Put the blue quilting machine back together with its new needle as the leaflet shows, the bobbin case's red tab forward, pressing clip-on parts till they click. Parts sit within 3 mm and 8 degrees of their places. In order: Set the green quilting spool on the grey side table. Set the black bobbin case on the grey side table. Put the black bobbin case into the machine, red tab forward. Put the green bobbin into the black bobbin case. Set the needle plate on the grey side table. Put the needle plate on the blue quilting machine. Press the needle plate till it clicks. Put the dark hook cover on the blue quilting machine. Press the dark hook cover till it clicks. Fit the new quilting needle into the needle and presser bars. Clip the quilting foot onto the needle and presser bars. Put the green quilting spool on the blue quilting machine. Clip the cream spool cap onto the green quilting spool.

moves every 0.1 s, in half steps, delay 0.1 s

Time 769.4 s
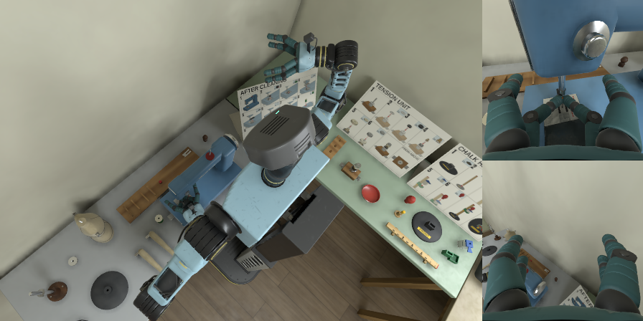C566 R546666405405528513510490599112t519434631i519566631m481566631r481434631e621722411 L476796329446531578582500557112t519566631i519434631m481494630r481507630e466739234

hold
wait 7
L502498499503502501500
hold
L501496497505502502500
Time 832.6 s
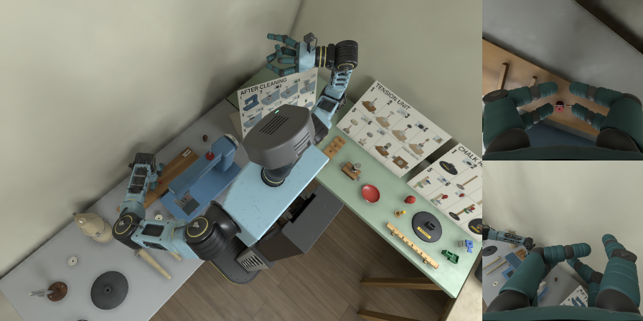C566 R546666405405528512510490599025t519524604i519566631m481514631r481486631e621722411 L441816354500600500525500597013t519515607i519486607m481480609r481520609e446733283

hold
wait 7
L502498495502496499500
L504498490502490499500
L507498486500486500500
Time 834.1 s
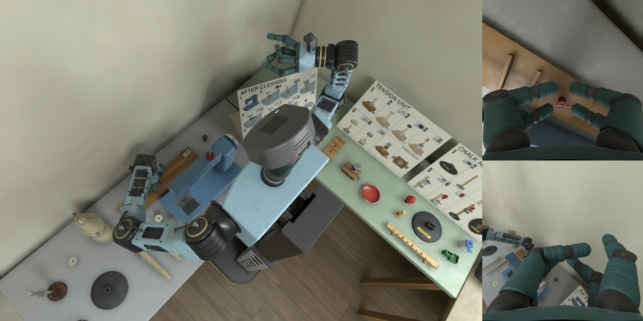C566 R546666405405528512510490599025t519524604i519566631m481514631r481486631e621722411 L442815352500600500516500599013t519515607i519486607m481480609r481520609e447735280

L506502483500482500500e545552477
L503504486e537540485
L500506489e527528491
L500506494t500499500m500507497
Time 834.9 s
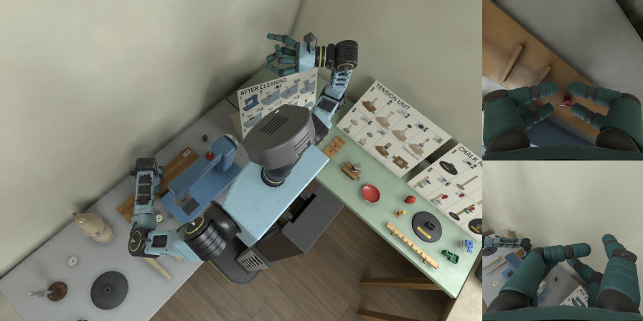C566 R546666405405528513510490599025t519524604i519566631m481514631r481486631e621722411 L443817350500600500506500600012t519514607i519486607m481480610r481521609e455745276

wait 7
L501500497e509508501
L501502497e512512502
L500502496e513514501
L500502496
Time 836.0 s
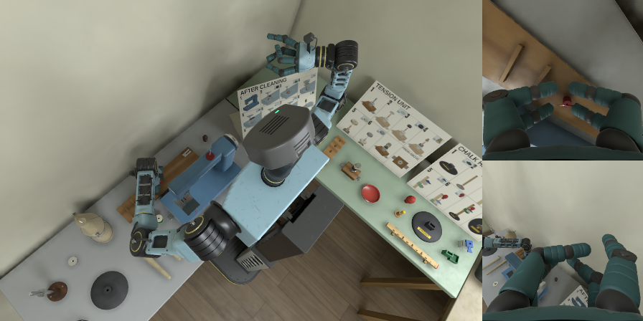C566 R546666405405528513510490599025t519524604i519566631m481514631r481486631e621722411 L443817350500600500506500600012t519514607i519486607m481480610r481521609e456746276

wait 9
Lt500501500i500499500m500505497r500494497
Lt500504501i500496501m500502498r500498498
Lt500508502i500492502m500498499r500502499
Lt500508502i500491502m500497500r500503500
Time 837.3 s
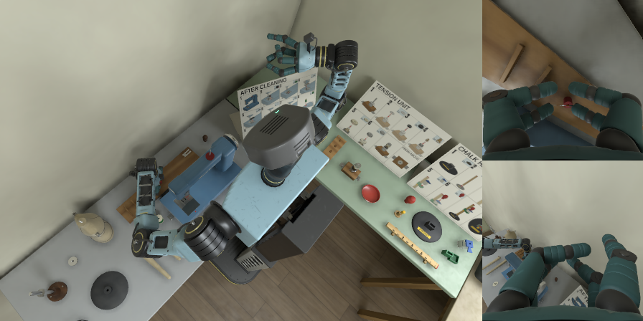C566 R546666405405528513510490599025t519524604i519566631m481514631r481486631e621722411 L443817350500600500506500600014t519515607i519486607m481480610r481521609e457747275

Lm500496500r500503500
hold
Lt500501500m500497500
hold
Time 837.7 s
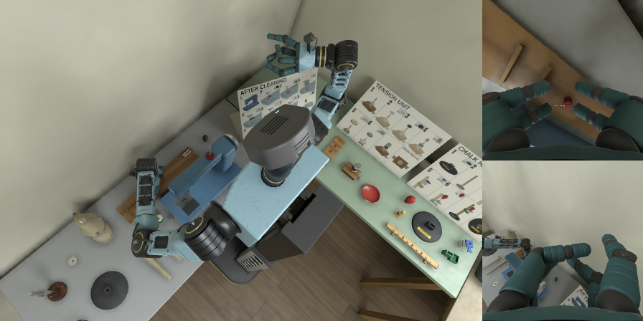C566 R546666405405528513510490599025t519524604i519566631m481514631r481486631e621722411 L443817350500600500506500600030t519523609i519477609m481477609r481523609e457747275

hold
hold
hold
Lm500501500
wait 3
Lm500501500
hold
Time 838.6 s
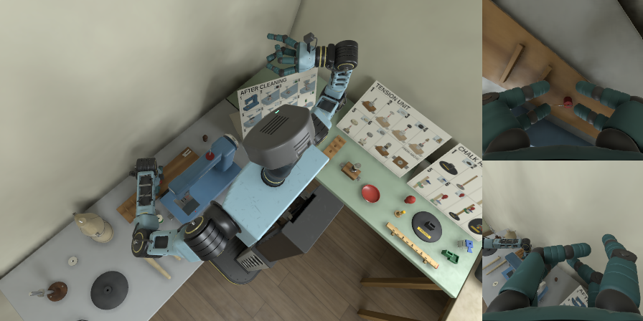C566 R546666405405528513510490599025t519524604i519566631m481514631r481486631e621722411 L443817350500600500506500600031t519523609i519477609m481476609r481524609e457747275

L500500500
L501500502e509508507
L502498504e514510507
L502498504e516512508
L500500504
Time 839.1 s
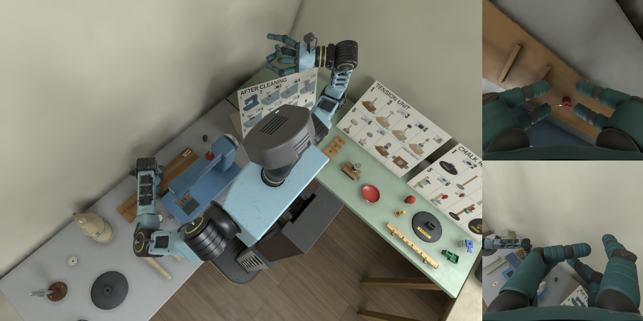C566 R546666405405528512510490599025t519524604i519566631m481514631r481486631e621722411 L443817350500600500506500600031t519523609i519477609m481477609r481524609e459748276

L500500504
hold
L500500500
hold
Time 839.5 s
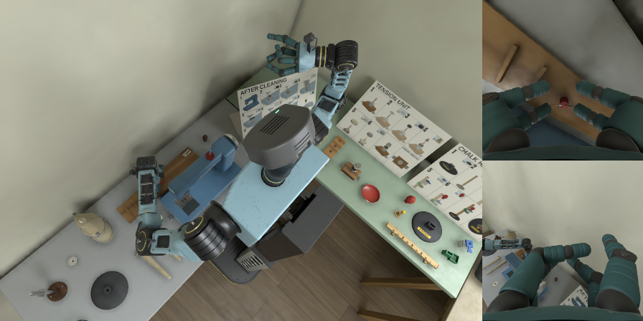C566 R546666405405528513510490599025t519524604i519566631m481514631r481486631e621722411 L443817351500600500506500600031t519523609i519477609m481477609r481524609e459749277

hold
hold
hold
hold
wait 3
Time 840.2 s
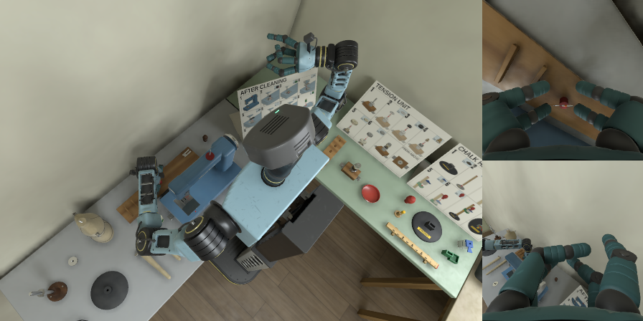C566 R546666405405528513510490599025t519524604i519566631m481514631r481486631e621722411 L443817351500600500506500600031t519523609i519477609m481477609r481524609e459749277

hold
L501500497
L500500496
hold
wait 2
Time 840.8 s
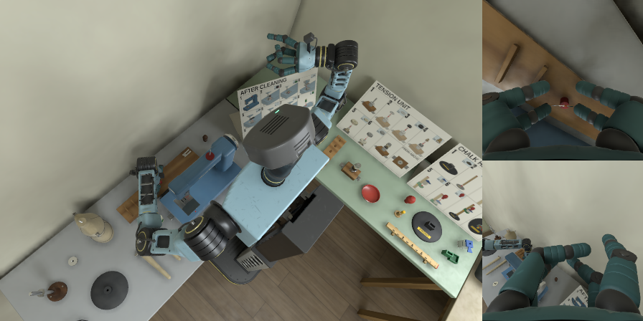C566 R546666405405528513510490599025t519524604i519566631m481514631r481486631e621722411 L443817351500600500506500600031t519523609i519477609m481477609r481524609e459749277

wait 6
L501498497
L501496497e507506501
Lm500499500e512510502
hold
L500498496
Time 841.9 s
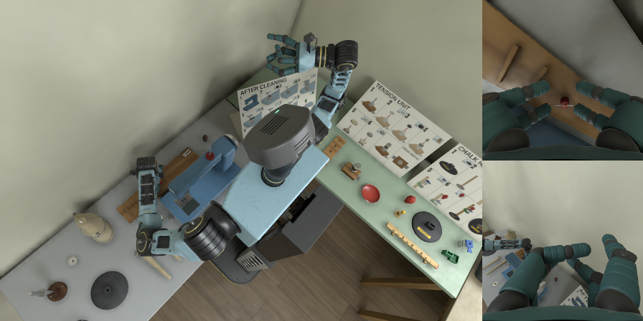C566 R546666405405528513510490599025t519524604i519566631m481514631r481486631e621722411 L443817351500600500506500600031t519523609i519477609m481477609r481524609e460749277

L500498494
hold
Lm500500499
hold
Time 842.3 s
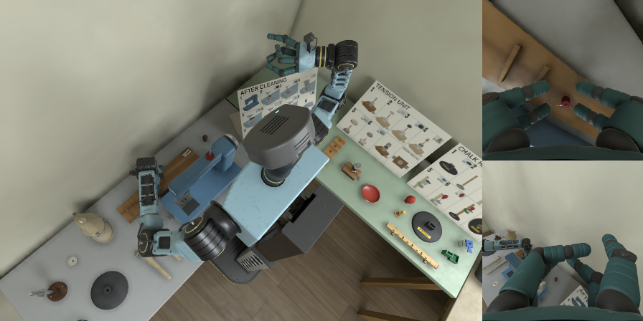C566 R546666405405528513510490599025t519524604i519566631m481514631r481486631e621722411 L443817350500600500506500600031t519523609i519477609m481476609r481524609e461750276

Lm500501500
Lm500501500
hold
hold
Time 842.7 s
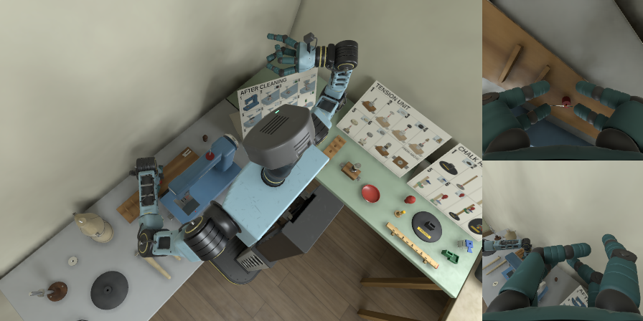C566 R546666405405528513510490599025t519524604i519566631m481514631r481486631e621722411 L443817350500600500506500600031t519523609i519477609m481476609r481524609e461750276

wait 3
Lm500500501
hold
Lt500502501i500498501m500498502r500502501
L500500500t500502500
L501502502m500497501
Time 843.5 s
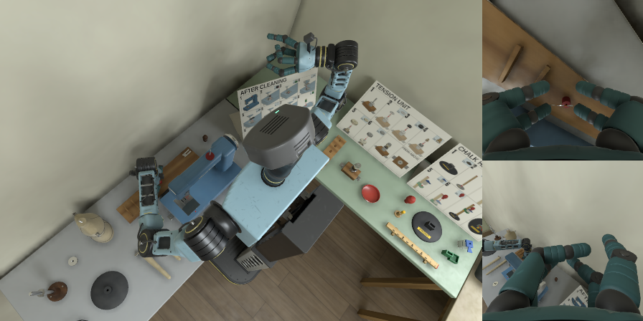C566 R546666405405528513510490599025t519524604i519566631m481514631r481486631e621722411 L443817350500600500506500600032t519524610i519476609m481476610r481524609e461750276

Lm500498500
L502500499498500501500
L501500497492500501500
L501500497487500501500m500500499
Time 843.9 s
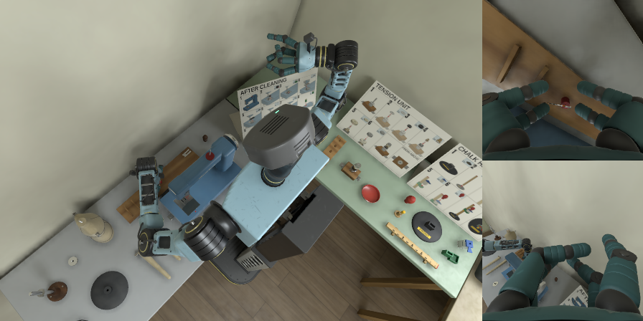C566 R546666405405528513510490599025t519524604i519566631m481514631r481486631e621722411 L443817351500600500506500600034t519525609i519475610m481474610r481525610e461750277

L499502498486500502500m500501499
L499502498486500502500
L502502499486500502500
L501502497486500502500
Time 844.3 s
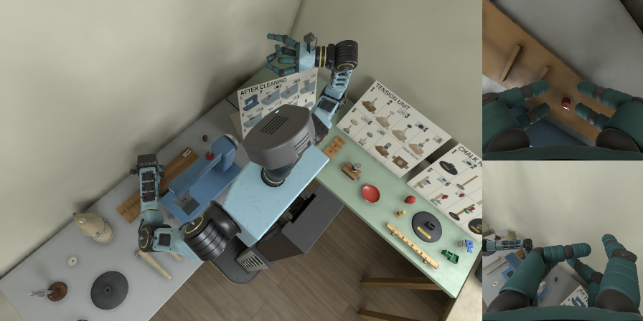C566 R546666405405528513510490599025t519524604i519566631m481514631r481486631e621722411 L443818350499600493506507600034t519525609i519475610m481475610r481525610e461750281

L501502497484500502500
L499502498487500501500
L499500498
hold
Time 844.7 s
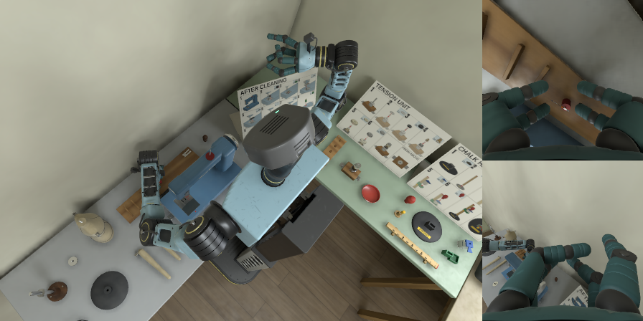C566 R546666405405528513510490599025t519524604i519566631m481514631r481486631e621722411 L443818350499599484506516599034t519525609i519475610m481475609r481525610e461749286

hold
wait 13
L501496497
L501492497
L501484497
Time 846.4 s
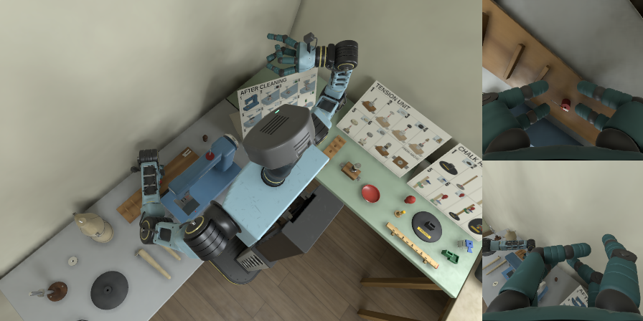C566 R546666405405528513510490599025t519524604i519566631m481514631r481486631e621722411 L443818350499599483506517598034t519525609i519475610m481475609r481525610e461749286

L499478498
L499466498508508499500
L499454498518518497500
L500446496526528496500
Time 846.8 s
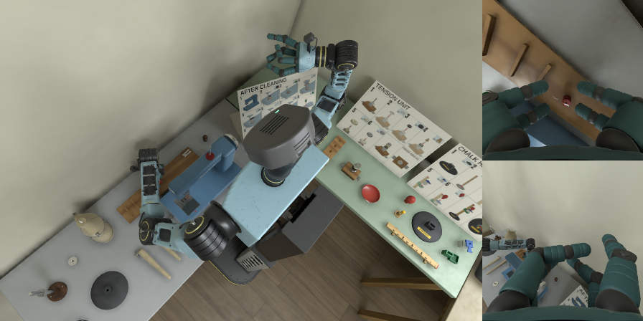C566 R546666405405528512510490599025t519524604i519566631m481514631r481486631e621722411 L443814350499599485508515599034t519525609i519475610m481475609r481525610e460749283

L501444493528530495500
L500458494523522497500
L500476496
hold
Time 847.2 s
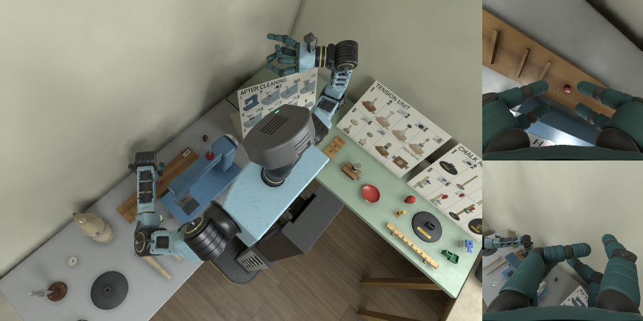C566 R546666405405528512510490599025t519524604i519566631m481514631r481486631e621722411 L443807350499600498521502598034t519525609i519475610m481475609r481525610e458748276

hold
hold
hold
Lt500502503i500498502m500498503r500502502
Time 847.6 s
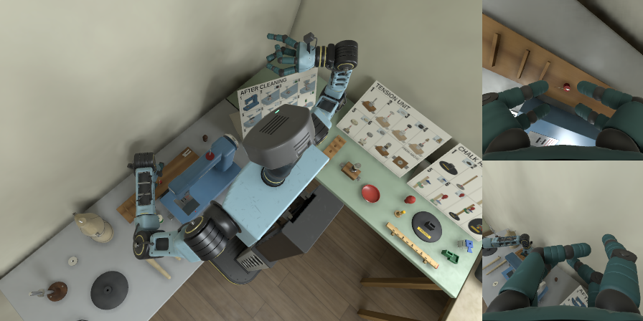C566 R546666405405528512510490599025t519524604i519566631m481514631r481486631e621722411 L443806350499600500523500597034t519525609i519475610m481475609r481525610e458748275

Lt500511512i500489512m500489512r500510512
Lt500524520i500474520m500475520r500525520
Lt500532519i500465519m500466519r500534519
Lt500529510i500470511m500470511r500530511
Lm500483504
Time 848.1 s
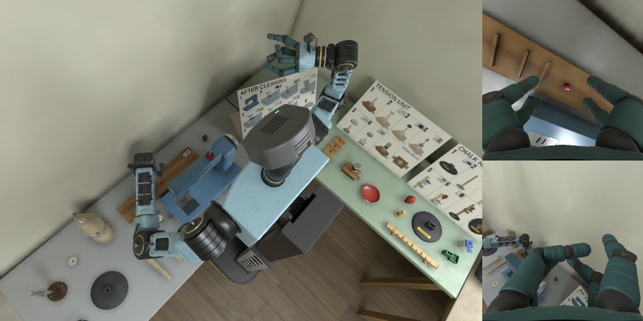C566 R546666405405528513510490599025t519524604i519566631m481514631r481486631e621722411 L443806350499600500523500597090t519554631i519448630m481448630r481552630e458748275

Lt500508499i500491500m500491500r500510500
Lm500496500
Lr500502500
L501500497500508500500t500488500i500512500m500512500r500488500
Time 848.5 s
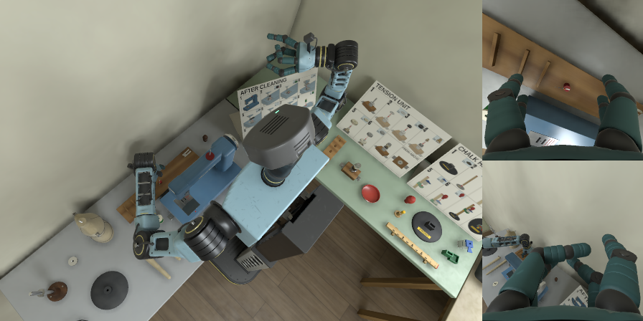C566 R546666405405528513510490599025t519524604i519566631m481514631r481486631e621722411 L443806350499600500523500597112t519566631i519434631m481434631r481566631e458748275

L504500498503522501500i500512500m500512500r500488500
L506498498505534502500t500488500i500511500m500511500r500489500
L506498500506542504500t500489499i500510499m500510499r500490499
L506498498506546504500t500488500i500511500m500511500r500489500
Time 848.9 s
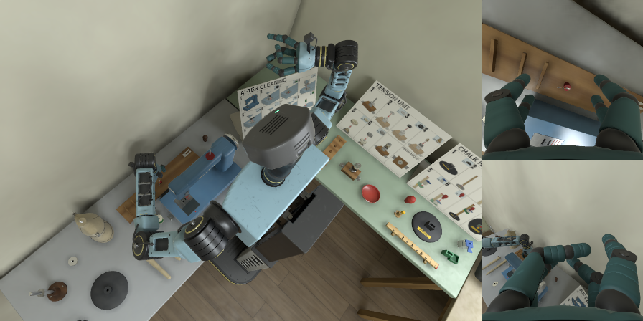C566 R546666405405528512510490599025t519524604i519566631m481514631r481486631e621722411 L444806350499600502534499594091t519553631i519446631m481446632r481554632e458747274

L506498498507546506500t500488500i500511500m500511500r500489500
L506498500509546505500t500487500i500512500m500511500r500489500
L508498499509546505500t500488500i500511500m500511500r500489500
L506500500506546504500t500488500i500511500m500511500r500489500
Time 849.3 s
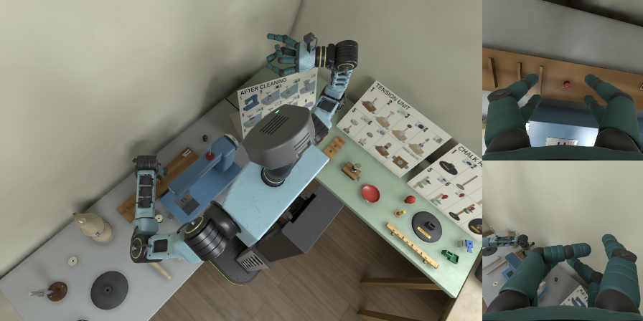C566 R546666405405528512510490599025t519524604i519566631m481514631r481486631e621722411 L445805351497600507560496580059t519535631i519460631m481460631r481540631e456746271

L507500497506546504500t500495500i500512500m500511500r500489500
L506498498506546504500t500496500i500505500m500505500r500495500
L506498498508546503500i500505500m500505500r500495500e488486486
L506498500508546503500t500496499i500505499m500505499r500495499
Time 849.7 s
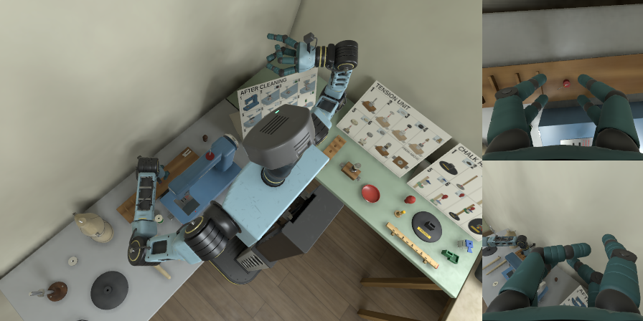C566 R546666405405528512510490599025t519524604i519566631m481514631r481486631e621722411 L446805351497599511578496562044t519529631i519469631m481469632r481532632e455745269

L506500500506546504500t500490497i500516496m500516496r500484496
L506498500507546506500t500497500i500506499m500506499r500494499
L506498500507546506500t500503501i500498500m500498500r500501500
L506498498508546503500
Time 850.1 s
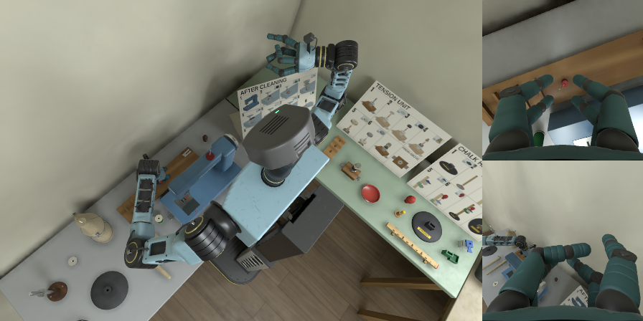C566 R546666405405528512510490599025t519524604i519566631m481514631r481486631e620722411 L446805351497599515590496543028t519523630i519479630m481478630r481522630e454743267

L506498498508546503500r500505501
L506498498506546504500
L506498500506546504500
L506498500506546504500
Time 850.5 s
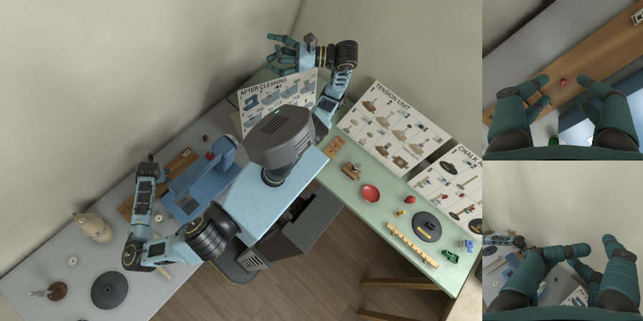C566 R546666405405528512510490599025t519524604i519566631m481514631r481486631e621722411 L447805351499598519599498515040t519528631i519472631m481472631r481528631e452741265

L506498500508546503500
L506506500506538504500
L503522501
L503528501
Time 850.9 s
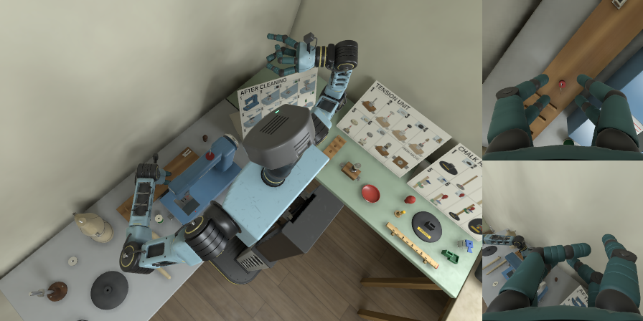C566 R546666405405528512510490599025t519524604i519566631m481514631r481486631e621722411 L448805352502598522600499495040t519528631i519472631m481472631r481528631e452740264

hold
hold
hold
hold
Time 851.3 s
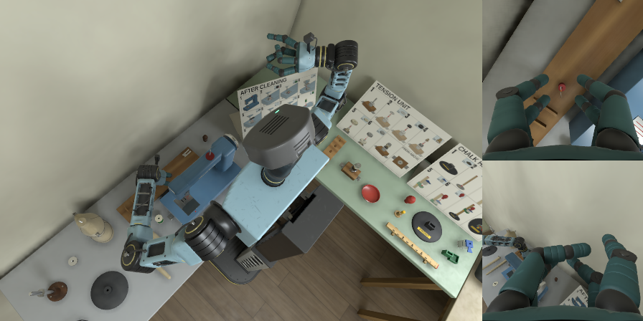C566 R546666405405528513510490599025t519524604i519566631m481514631r481486631e621722411 L448809352502597522600500492040t519528631i519472631m481472631r481528631e452741264

Lt500509500i500491500m500508500r500492500
Lt500516500i500483500m500511500r500489500
hold
Li500490500
hold
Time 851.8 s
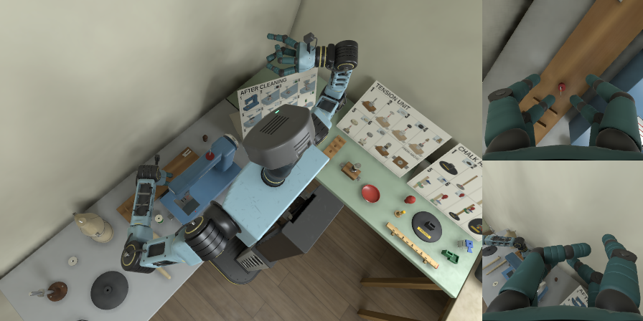C566 R546666405405528513510490599025t519524604i519566631m481514631r481486631e621722411 L448809352502597522600500492068t519542631i519458631m481481631r481519631e452741264

hold
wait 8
L499510498500506500500
L498518501500512500500
L498524501
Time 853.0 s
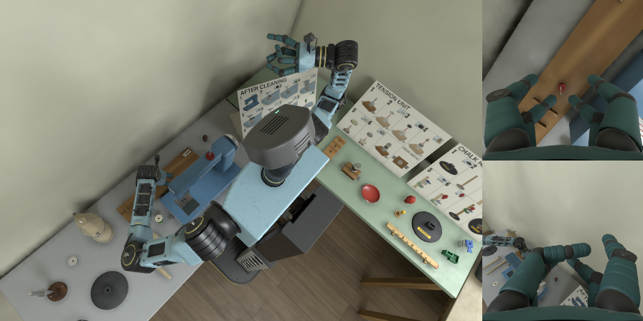C566 R546666405405528513510490599025t519524604i519566631m481514631r481486631e621722411 L448809352502597522600500491072t519544631i519456631m481483631r481517631e452741264

L499522503
L500516500
L502512499
hold
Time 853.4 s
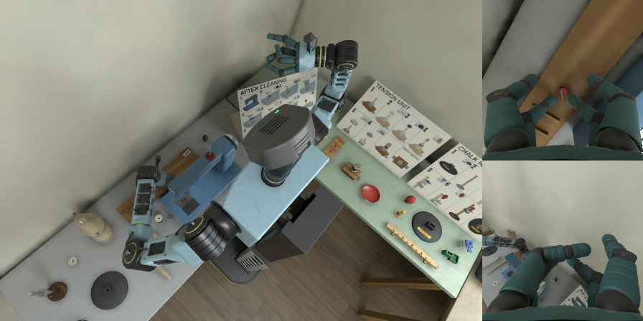C566 R546666405405528513510490599025t519524604i519566631m481514631r481486631e621722411 L448813352503598522599500487072t519544631i519456631m481483631r481517631e453742266

hold
hold
L499500498
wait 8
L501500497
hold
hold
Lm500502500r500498500
hold
hold
Lm500502500
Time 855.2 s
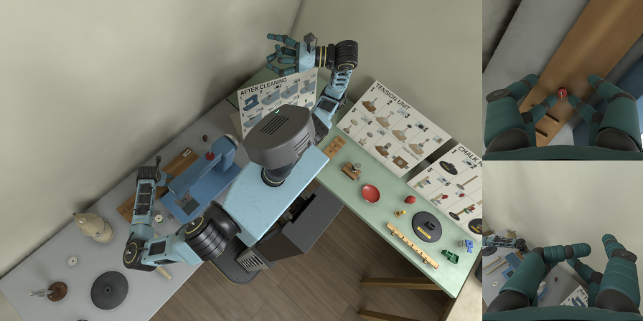C566 R546666405405528513510490599025t519524604i519566631m481514631r481486631e621722411 L448813352503597522599500487072t519544631i519456631m481484631r481516631e453743266

Lr500498500
Lm500502500
L499502498
Lm500502500r500498500
hold
Lm500502500
Lm500502500
hold
hold
Lm500500501
Lr500499500
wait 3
L499500498
hold
hold
Lr500498500
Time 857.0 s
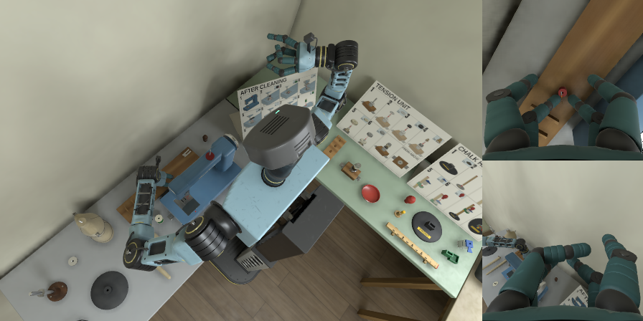C566 R546666405405528513510490599025t519524604i519566631m481514631r481486631e621722411 L448813352503598522599500487072t519544631i519456631m481489631r481516632e453743266

hold
hold
Lr500498500
L499500498
hold
Lr500498500
hold
hold
Lr500497500
hold
Lr500496499
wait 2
L499496498
L501490497e492492497
L501476497r500498500
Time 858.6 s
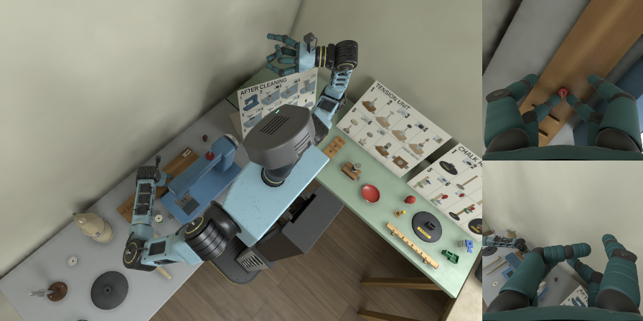C566 R546666405405528513510490599025t519524604i519566631m481514631r481486631e621722411 L448813352503598522599500487072t519544631i519456631m481489631r481513631e453742266

L502462499
L503444501496496500500
L503436501490490502500
L502448499490490502500
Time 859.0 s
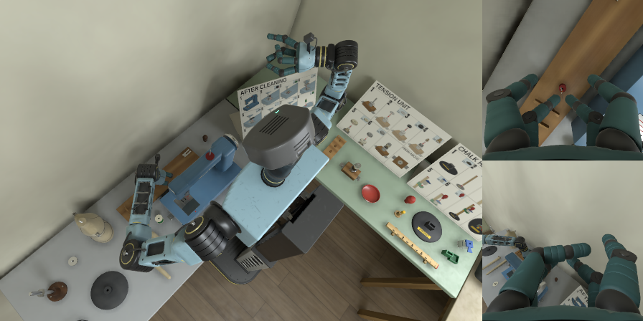C566 R546666405405528513510490599025t519524604i519566631m481514631r481486631e621722411 L448806352503598520599500489072t519544631i519456631m481489631r481512632e451740266

hold
hold
hold
hold
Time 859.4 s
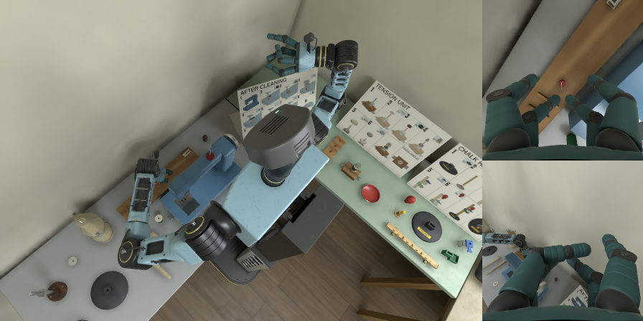C566 R546666405405528513510490599025t519524604i519566631m481514631r481486631e621722411 L448802353501598518600500492072t519544631i519456631m481489631r481512632e450739267

hold
Lt500504501i500496501m500492502r500508502
Lt500511502i500489502m500474505r500525505
Lt500517501i500482501m500456503r500543503
Lt500517499i500482500m500453498r500546498
Lt500512498i500487499m500465495r500535495
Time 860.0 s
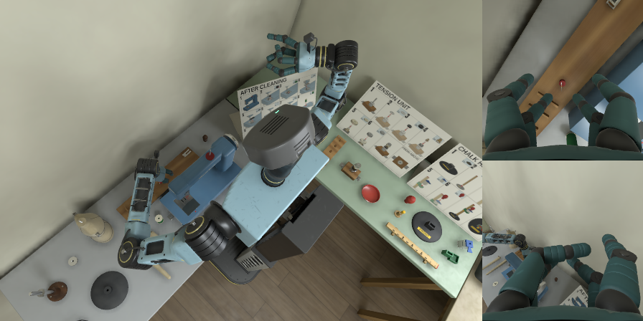C566 R546666405405528513510490599025t519524604i519566631m481514631r481486631e621722411 L448802353501598517600500492091t519554633i519447632m481469636r481531636e450739267

hold
hold
hold
Lt500494500i500506499m500505499r500495499
